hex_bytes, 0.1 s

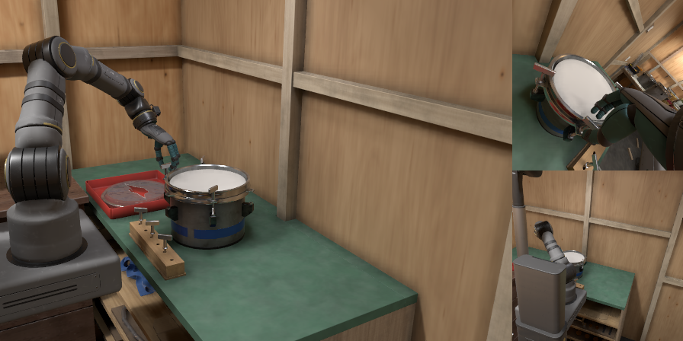R -229 437 1330, 8 100 2, 77 -5 -63, 30, tips 13 18 104, 20 60 105, 5 61 106. Base. Camera 618, 1 32 95, 100 -2 0

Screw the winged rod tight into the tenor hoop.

7E887E80580A8077B4A1E800800800800800800800800800800800800
